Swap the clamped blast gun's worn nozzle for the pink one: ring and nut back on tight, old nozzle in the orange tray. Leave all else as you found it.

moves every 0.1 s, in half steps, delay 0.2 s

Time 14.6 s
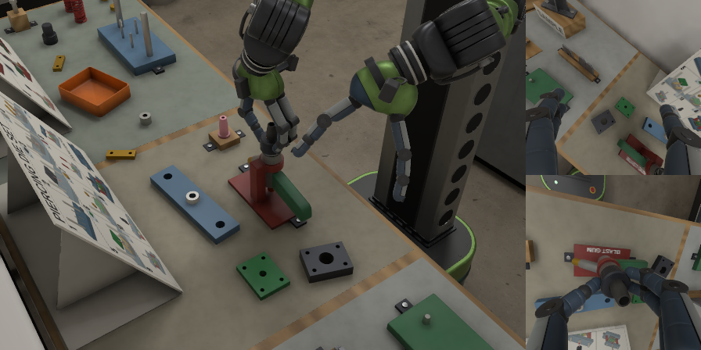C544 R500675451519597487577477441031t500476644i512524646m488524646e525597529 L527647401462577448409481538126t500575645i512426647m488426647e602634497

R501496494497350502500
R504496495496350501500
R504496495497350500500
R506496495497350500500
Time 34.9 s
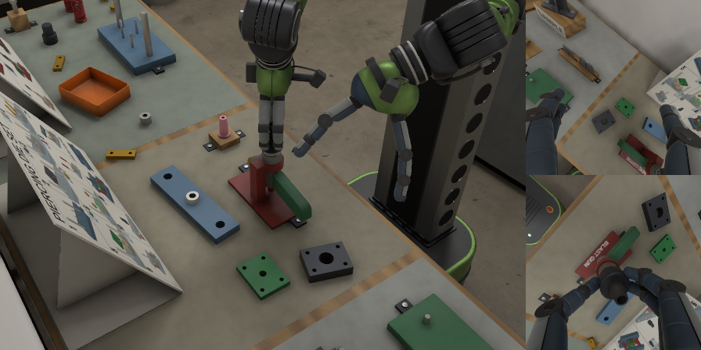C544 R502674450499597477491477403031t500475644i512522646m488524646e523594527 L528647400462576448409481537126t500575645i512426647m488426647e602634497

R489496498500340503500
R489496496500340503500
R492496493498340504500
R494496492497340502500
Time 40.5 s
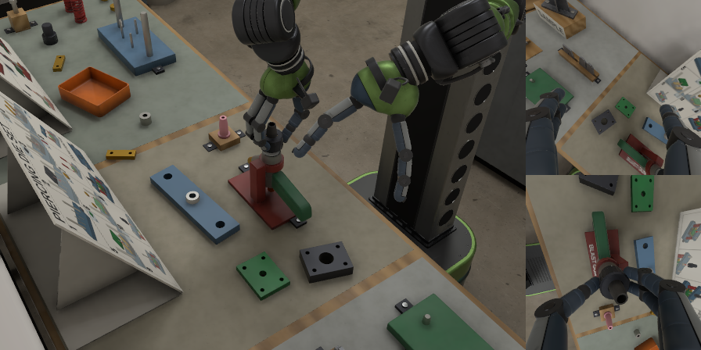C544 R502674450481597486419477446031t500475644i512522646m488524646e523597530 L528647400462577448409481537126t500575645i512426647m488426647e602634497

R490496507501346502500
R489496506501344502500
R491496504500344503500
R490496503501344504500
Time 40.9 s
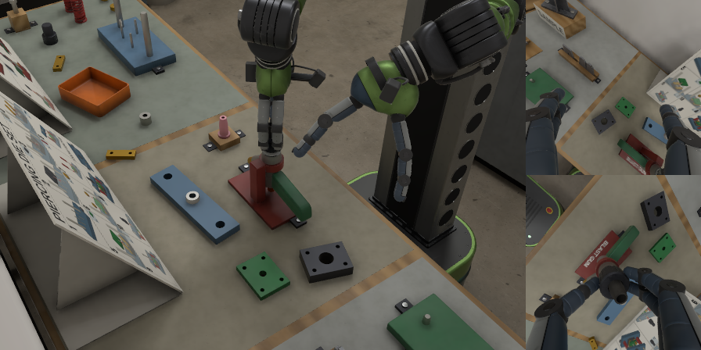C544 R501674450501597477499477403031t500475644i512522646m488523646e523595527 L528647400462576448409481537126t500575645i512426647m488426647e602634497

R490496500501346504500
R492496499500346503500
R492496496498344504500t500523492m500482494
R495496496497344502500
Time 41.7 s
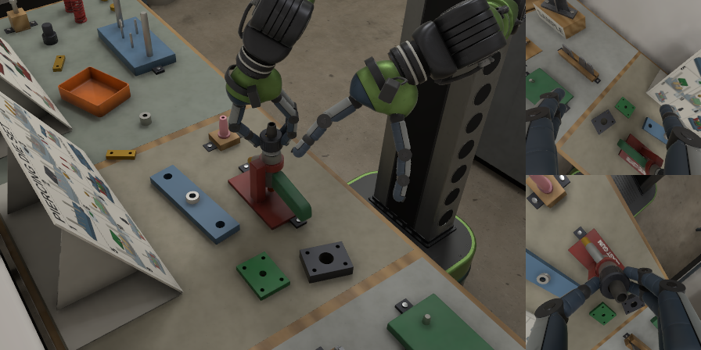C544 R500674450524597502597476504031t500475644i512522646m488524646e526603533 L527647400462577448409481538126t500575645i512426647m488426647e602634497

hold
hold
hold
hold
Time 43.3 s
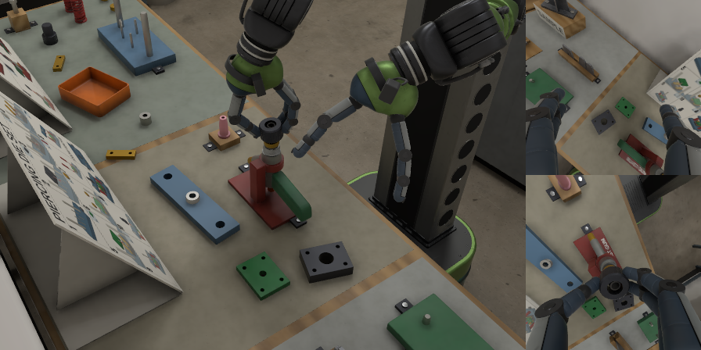C544 R500666449522598505595478520030t500475644i512521646m488524646e527605535 L528647400462577448409481537126t500575645i512426647m488426647e602634497

R532456546501542502500
R543474560500558503500
R551488574500570503500
R554500577501574502500
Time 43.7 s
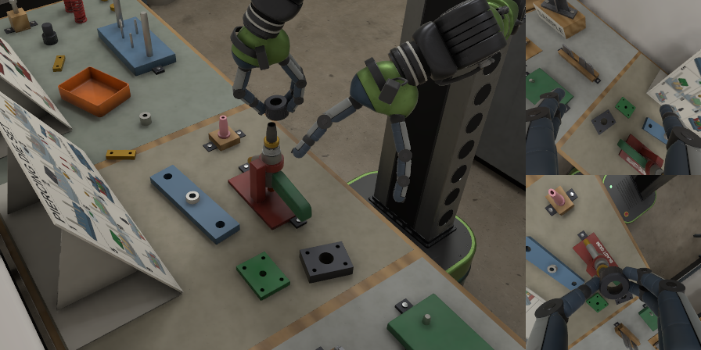C544 R503657454521598501598479506030t500475644i512521646m488524646e529608537 L527647400462577448409481537126t500575645i512426647m488426647e602634497

R549532571502570499500
R540570560502558499500
R526612541502538499500
R514638525
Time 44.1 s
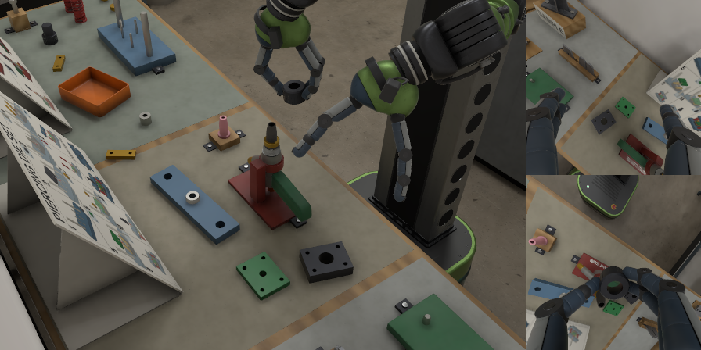C544 R511658464519598493594479472030t500475644i512521646m488524646e533616546 L528647400462577448409481537126t500575645i512426647m488426647e602634497

R506652511
R502656506
R501642504
R502622506
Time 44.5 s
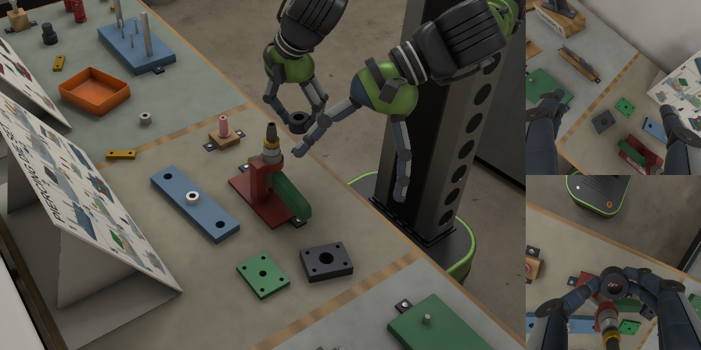C544 R514682468519598491588479456030t500475644i512521646m488524646e535620551 L527647400462577448409481537126t500575645i512426647m488426647e602634496

R502592506
R501564504
R501534504
R501516504
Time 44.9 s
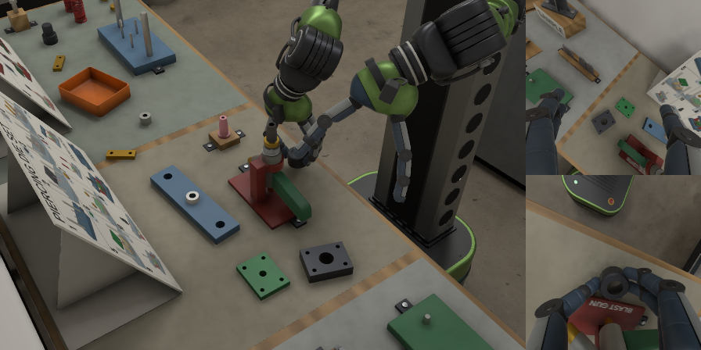C544 R514700468519598492588479456030t500475644i512521646m488524646e534618548 L528647400462577448409481537126t500575645i512426647m488426647e602634497

hold
hold
hold
Rt500521493i500483494m500482494
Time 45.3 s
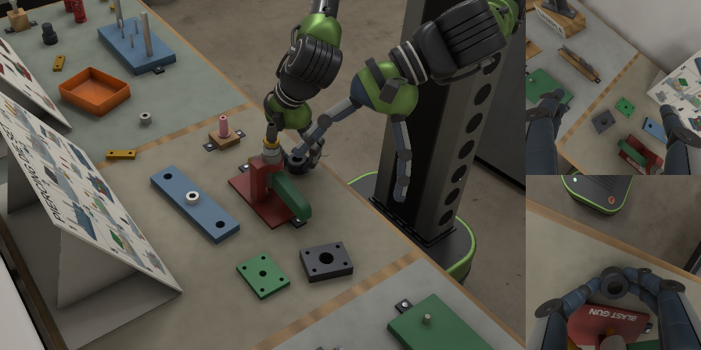C544 R514704469519598491588479456030t500475644i512521646m488524646e534617546 L528647400462577448409481537126t500575645i512426647m488426647e602634497

R500498503t500507498i500494498m500494498
R500496503t500499500i500501500m500501500
R500492503t500498500i500502500m500502500
R501472502t500497500i500503500m500503500
R501448502t500501500i500499500m500499500
R501418502t500499501i500500501m500499500
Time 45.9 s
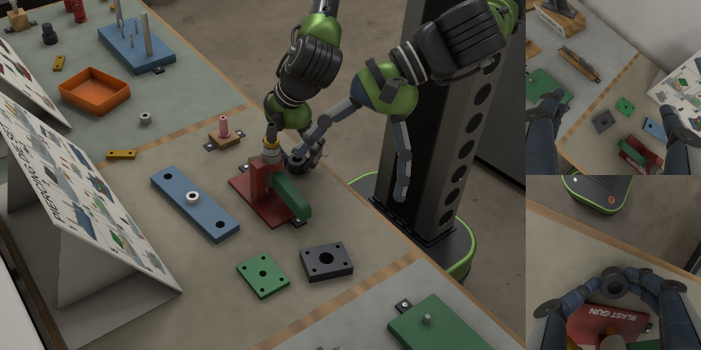C544 R514704469519598491588479457034t500473644i512523646m488526646e534617546 L528647400462577448409481537126t500575645i512426647m488426647e602634497

R501396504t500503500i500497499m500496499
R501374504t500500501i500502500m500500501
R500360503i500503500m500501500
R492356493500490503500
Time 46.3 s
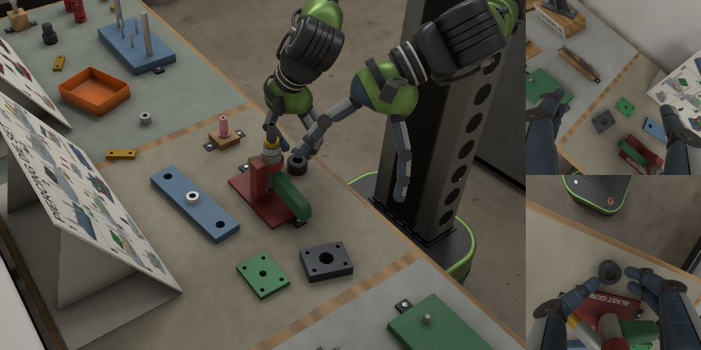C544 R514693468519598491588479457035t500473645i512523646m488525646e535620550 L528647400462577448409481537126t500575645i512426647m488426647e602634497

R484364479500476507500
R472396463501458512500
R464432449501444514500
R456458438502432519500
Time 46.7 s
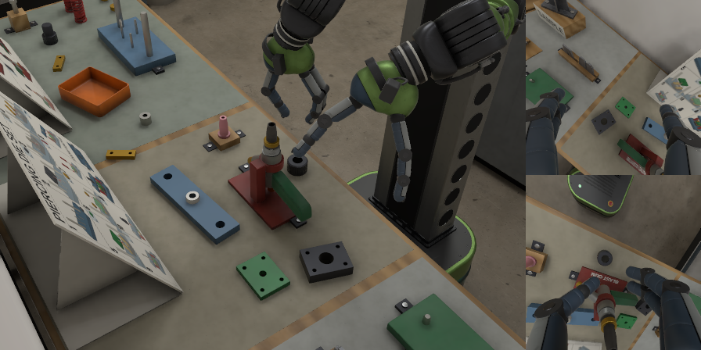C544 R513674468518598491589480459036t500473645i512526646m488526646e535620550 L528647400462577448409481537126t500575645i512426647m488426647e602634497

R449472433502424519500
R452482436503428518500
R458490449504440515500
R473496465502458509500
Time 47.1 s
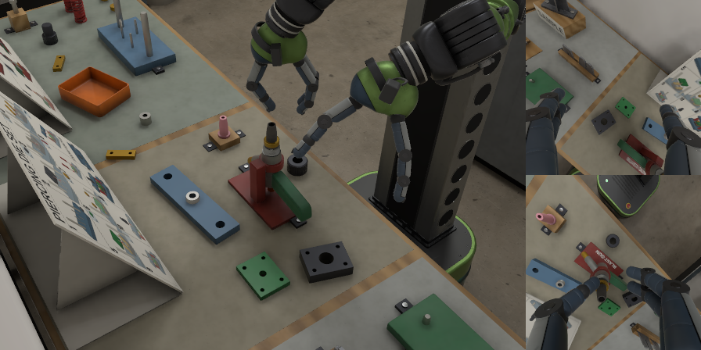C544 R506662457511599497599489495037t500473645i512526646m488526646e534614543 L528647400462577448409481537126t500575645i512426647m488426647e602634497

R485498481499476506500
hold
R497498500
R500498503498498501500
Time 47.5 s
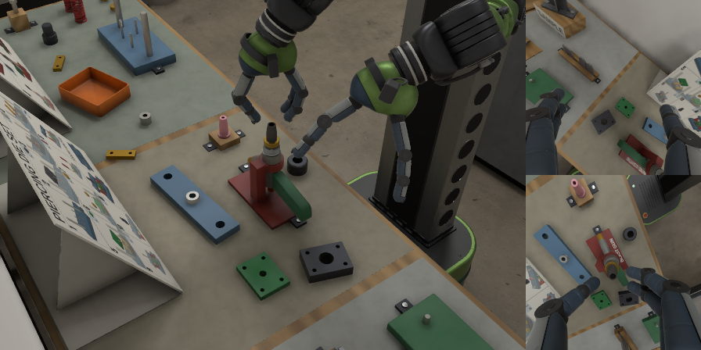C544 R501661450505600502598494521037t500472645i512526646m488526646e532610538 L527647400462577448409481537126t500575645i512426647m488426647e602634497

hold
hold
hold
hold
R500520503
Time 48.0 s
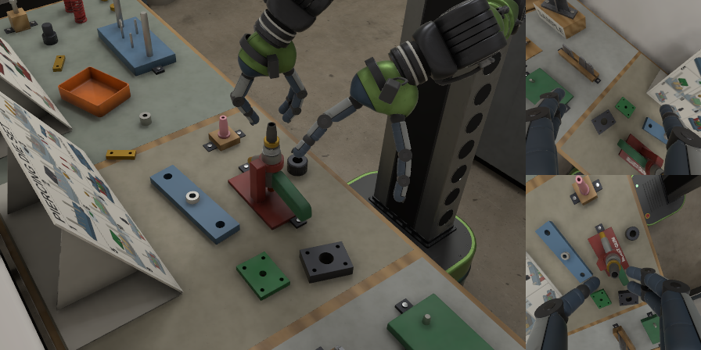C544 R500661450504600501597496524037t500473645i512526646m488526646e532610538 L528647400462577448409481537126t500575645i512426647m488426647e602634497

R500540503t500504499i500497499m500497499
R500554503t500501500i500500501m500501500
R501558504t500504499i500497500m500497500
R501550504t500499501i500500501m500500501
R501540504
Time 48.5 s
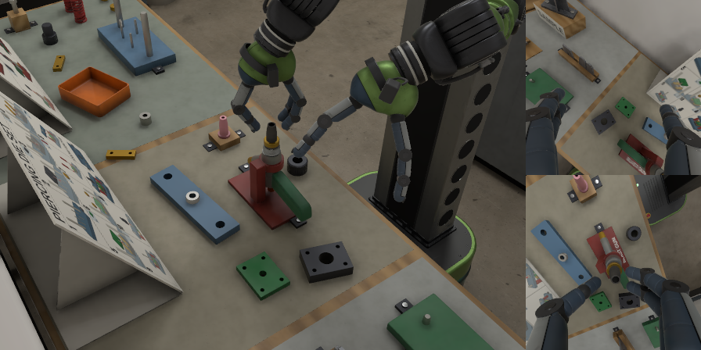C544 R500666449504600501597496524033t500475645i512525646m488525646e532610538 L528647400462577448409481537126t500575645i512426647m488426647e602634497

R501524504i500501500
hold
hold
Rt500505500i500495500m500495500
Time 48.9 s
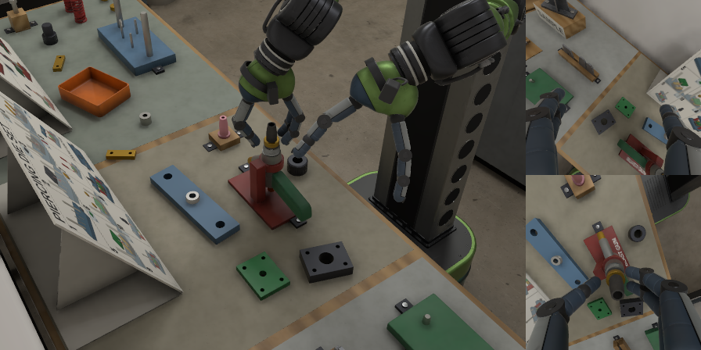C544 R500673450504600501597496524034t500474646i512525647m488525647e532610538 L528647400462577448409481537126t500575645i512426647m488426647e602634497

Rt500506500
Rt500506500i500495500m500494500
Rt500506500i500494500m500494500
Rt500506500i500495500m500494500
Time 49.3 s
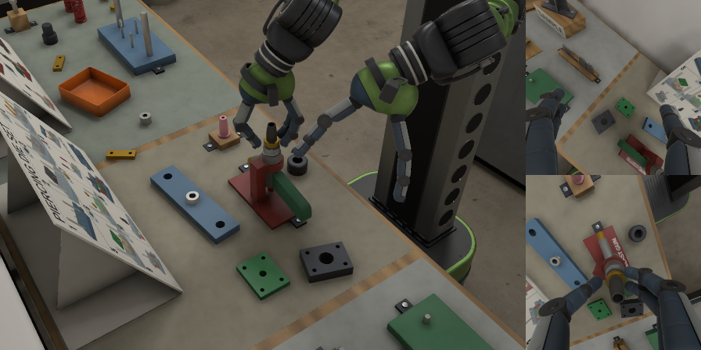C544 R500674450504600501597496524028t500477646i512522647m488522647e532610538 L528647400462577448409481537126t500575645i512426647m488426647e602634497

R500498503t500503500i500499500m500499500
Rt500505498i500497498m500496498
Rt500509496i500493497m500493497
Rt500511495i500491497m500490497
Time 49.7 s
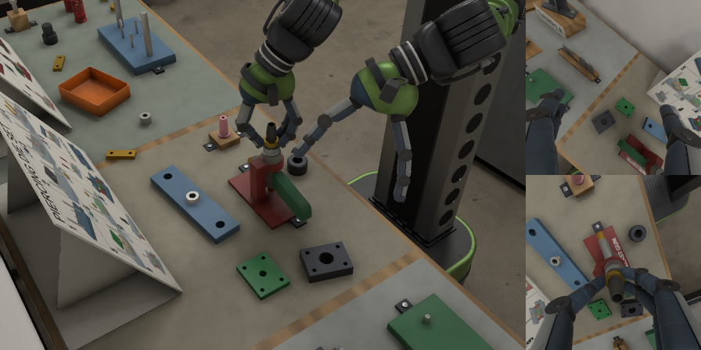C544 R500674450504600501597496524021t500481646i512519647m488519647e532610538 L528647400462577448409481537126t500575645i512426647m488426647e602634497

Rm500491497
Ri500491497
Rm500490497
hold
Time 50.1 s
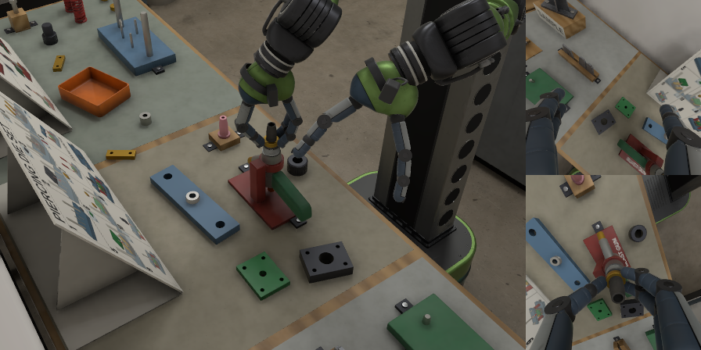C544 R500674450504600501597496524018t500483645i512518647m488519647e532610538 L528647400462577448409481537126t500575645i512426647m488426647e602634497

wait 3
R500498503
hold
hold
R500478503
R500456503
R500440503
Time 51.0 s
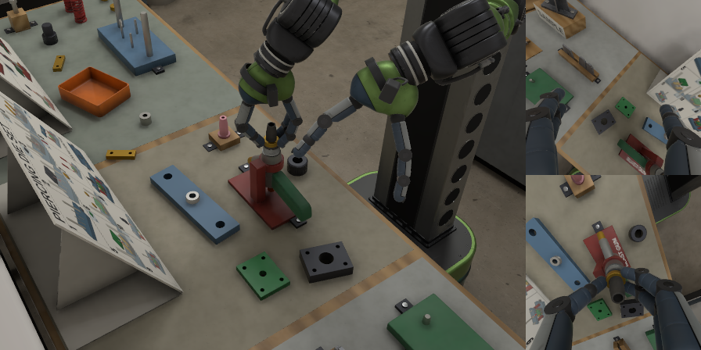C544 R500674450504600501597496524018t500483645i512518646m488518647e532610538 L528647400462577448409481537126t500575645i512426647m488426647e602634497

R500436507
R499442526
R496454548
R492476569
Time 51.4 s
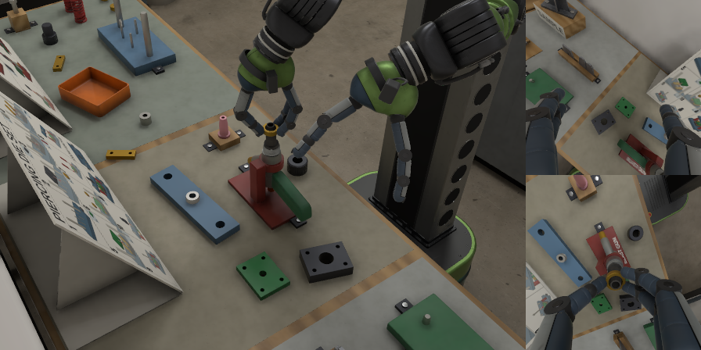C544 R500666449504600501597496524018t500483645i512518646m488518647e532610539 L527647400462577448409481537126t500575645i512426647m488426647e602634497

R490496583
R489512601
R489522614
R489530611
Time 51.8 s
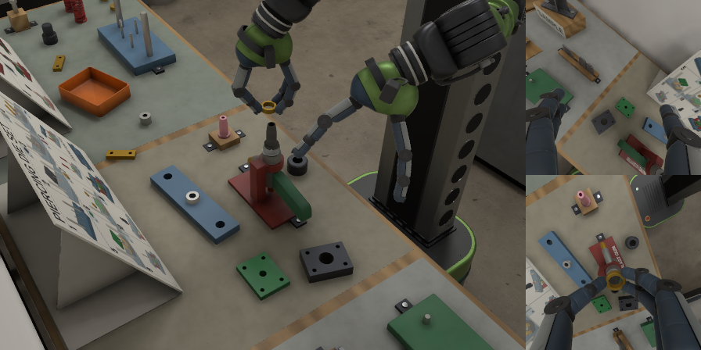C544 R499661458504600501597496524018t500483645i512518646m488518647e532617546 L528647400462577448409481537126t500575645i512426647m488426647e602634497

R489542598
R494574578
R495610559
R496640538
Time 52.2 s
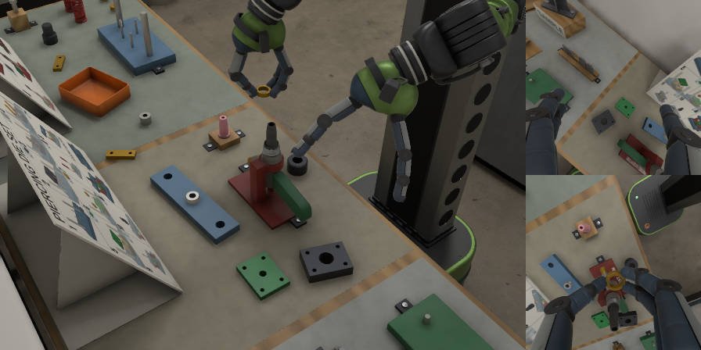C544 R497665474504600501597496524018t500483645i512518646m488518647e534626561 L527647400462577448409481538126t500575645i512426647m488426647e602634497

R499652521
R501642512500500500500
R502624506
R501594504
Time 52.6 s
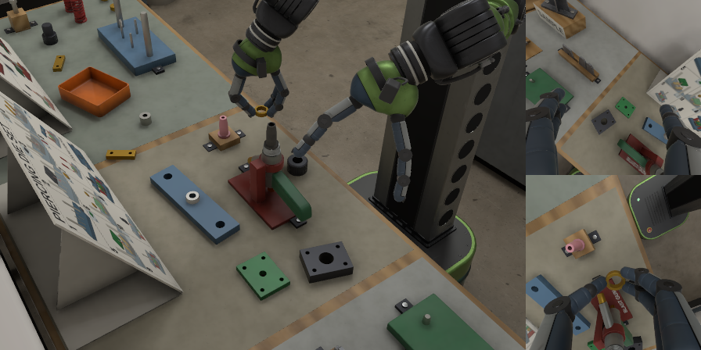C544 R495686482504600501597496524018t500483645i512518646m488518647e535630569 L528647400462577448409481537126t500575645i512426647m488426647e602634496

R501566504
R501538504
hold
hold
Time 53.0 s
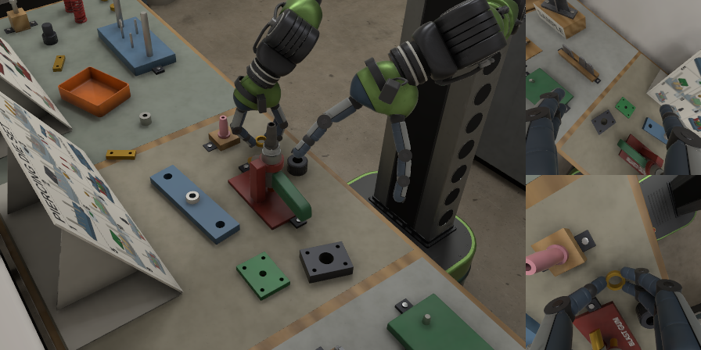C544 R496704483504600502597495524018t500483645i512518646m488518647e534629568 L528647400462577448409481537126t500575645i512426647m488426647e602634496

Rt500508498m500490496
hold
hold
Rt500504499i500495499m500495499
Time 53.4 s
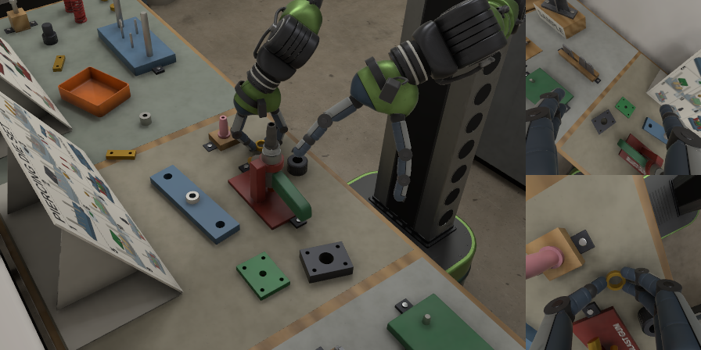C544 R496706483504600501597496524018t500483645i512518646m488518647e534629567 L528647401462576448409481537126t500575645i512426647m488426647e602634497

Rt500500499i500500501m500500501
Rt500498500i500501500m500501500
R502498503t500497500i500502499m500502499
R502478503t500496500i500504499m500504499
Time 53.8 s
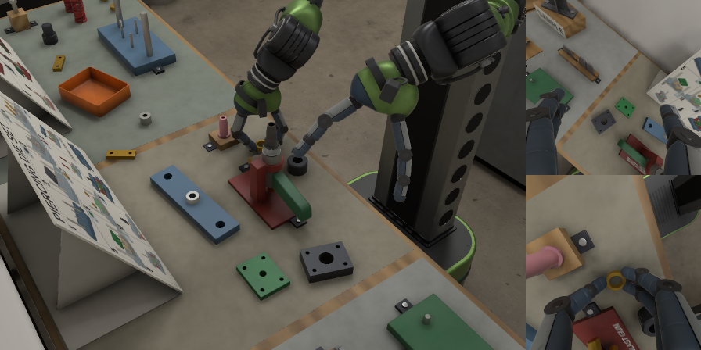C544 R496706483504600501597496524019t500483645i512519647m488520647e534629567 L528647400462577448409481537126t500575645i512426647m488426647e602634496

R502454503500502500500t500499501i500500499m500500499
R500424500497506500500t500496500i500503500m500503500
R502408499494516502500t500496500i500502500
R504402492482544503500t500496500
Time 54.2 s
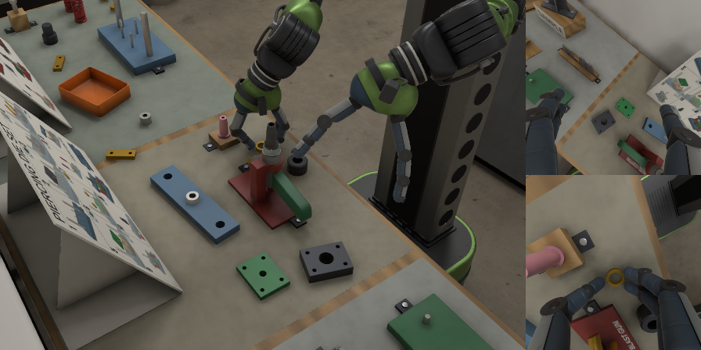C544 R496703483504600501597496524025t500480645i512522646m488522646e535629568 L527647400462577448409481537126t500575645i512426647m488426647e602634496

R506406485472572503500
R506424478463594501500t500499501
R506444475458604497500
R507460472456606491500
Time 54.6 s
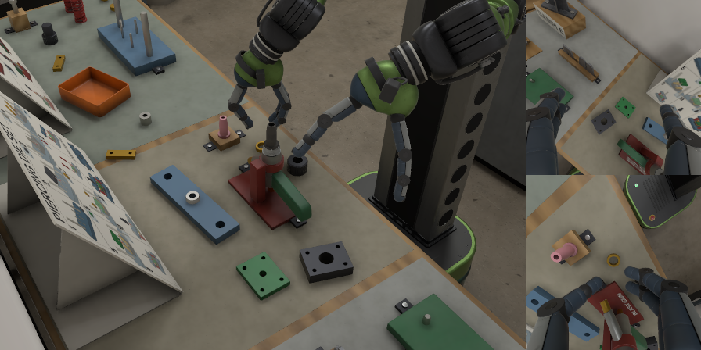C544 R496688481502600492600498504031t500476645i512524646m488524646e536630570 L528647400462576448409481537126t500575645i512426647m488426647e602634497

R507466472454608485500
R505468471453606478500
R504468472453606471500
R504470472454604462500
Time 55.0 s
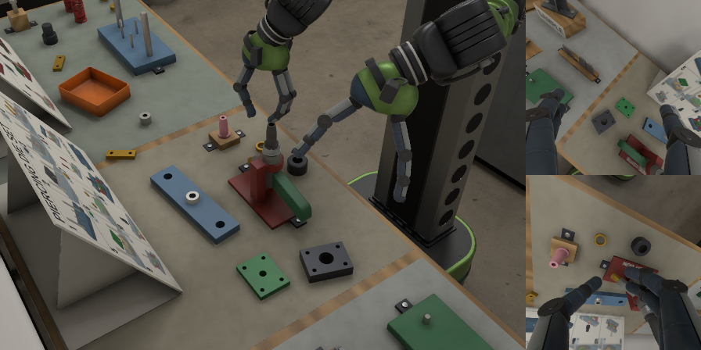C544 R497680476495595469585488449032t500475646i512524646m488524646e536630569 L528647400462577448409481537126t500575645i512426647m488426647e602634496

R505470471455602457500
R505470471455598451500
R505470471457594447500
R505470474462586446500
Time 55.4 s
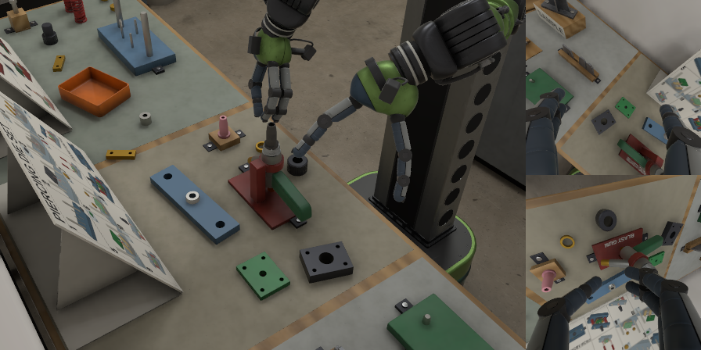C544 R498675470487585450539458418032t500475646i512524646m488524646e535629567 L528647400462577448409481537126t500575645i512426647m488426647e602634496

R506472475464580447500
R505472474465578444500
R507472472464580437500
R505470471465582431500
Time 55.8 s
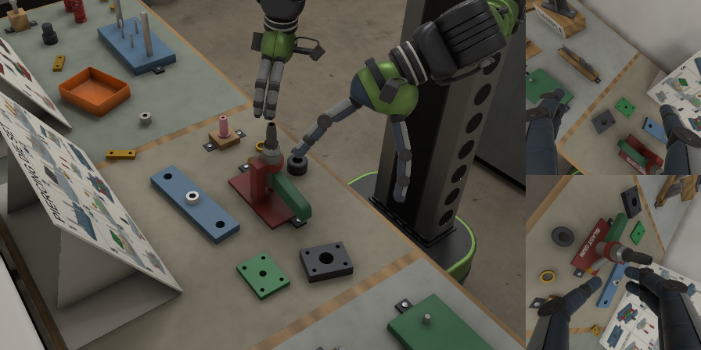C544 R499670465482577439482436425032t500475646i512524646m488524646e533629567 L528647400462577448409481537126t500575645i512426647m488426647e602634496

R506468468466584425500
R506466468472586423500
R506466468478584421500
R505468471487578427500
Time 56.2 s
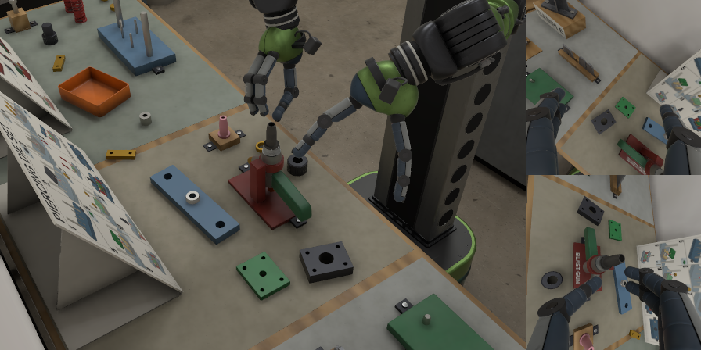C544 R500666459480572433430441458032t500475646i512524646m488524646e531629569 L528647400462577448409481537126t500575645i512426647m488426647e602634497

R505474474496570432500
R505480476502562440500
R504488479504556446500
R503494488504540462500
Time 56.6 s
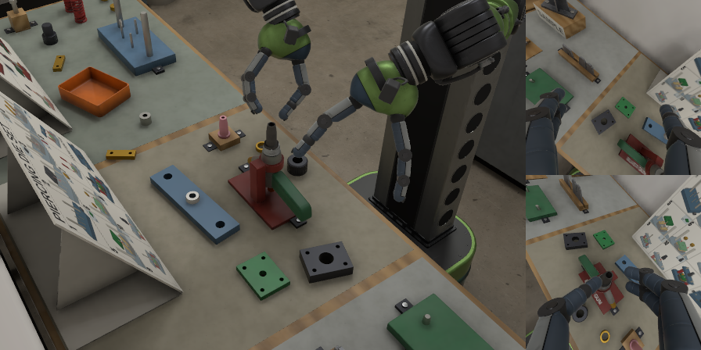C544 R501661454480575436403475502032t500475646i512524646m488524646e529628568 L528647400462577448409481537126t500575645i512426647m488426647e602634496

R502496493501524479500
hold
hold
hold
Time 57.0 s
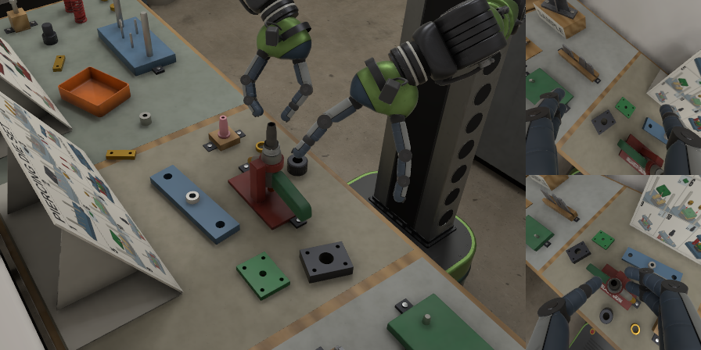C544 R501660451483581443404499526032t500475646i512524646m488524646e528627566 L528647400462577448409481537126t500575645i512426647m488426647e602634497

hold
R501526504t500501500
R502552503t500504499i500498500m500498500
R502564503t500501500i500499500
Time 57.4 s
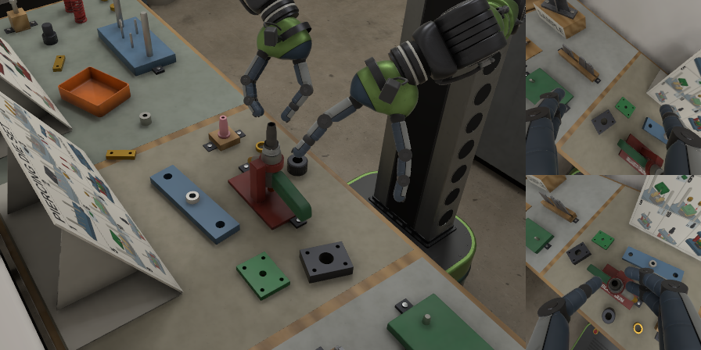C544 R501660451483581443404500528031t500475646i512524646m488524646e528627566 L528647400462577448409481537126t500575645i512426647m488426647e602634497

R502556503t500503499i500498500m500498500
R501536504t500499500i500500501
hold
hold
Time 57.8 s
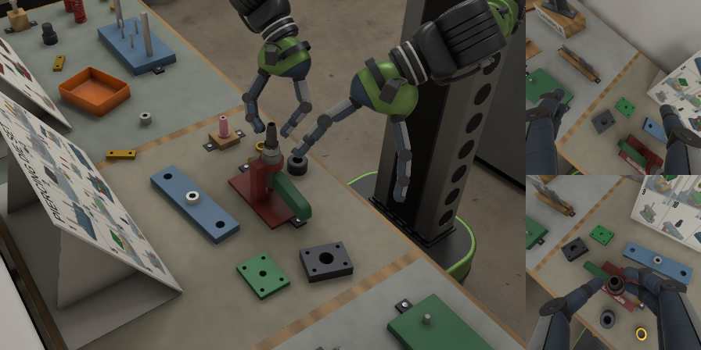C544 R501669450483581443404500528027t500478645i512522646m488522646e529628566 L528647400462577448409481537126t500575645i512426647m488426647e602634497

Rt500503500i500495499m500496500
Rt500504500i500494499
Rt500504500i500494499m500496500
Rt500504500i500495500m500496500
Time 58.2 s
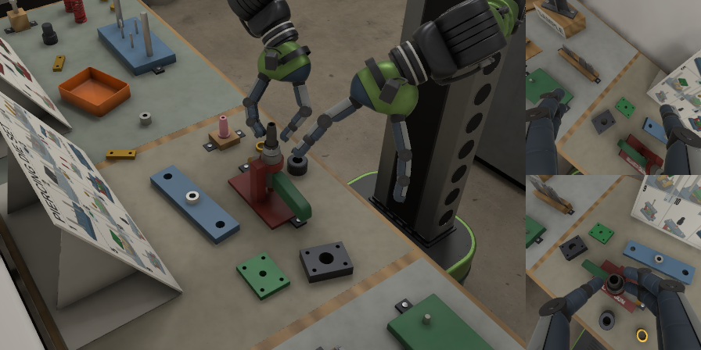C544 R501671451483581443404500528025t500479645i512521647m488520646e529628567 L528647400462577448409481537126t500575645i512426647m488426647e602634497

Rt500504500i500496500m500496500
Rt500504500i500496500m500496500
Rt500504500i500496500m500496500
Rt500502500i500496500m500495500
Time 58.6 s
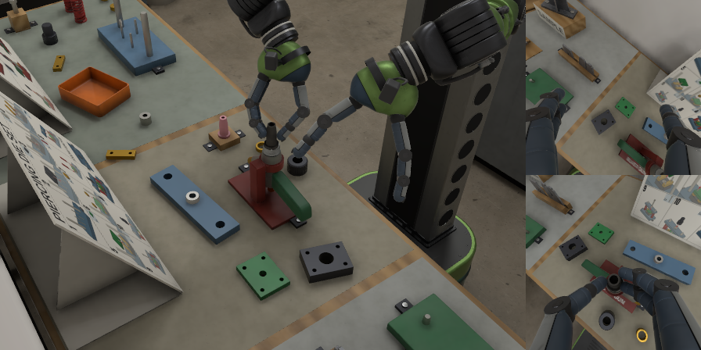C544 R501671451483581443404500528016t500483645i512515646m488516646e529628567 L528647400462577448409481537126t500575645i512426647m488426647e602634497

Ri500499500m500499500
Rt500505497i500497498m500496498
Rt500510496i500494497m500494497
Rt500510496i500493497m500492497
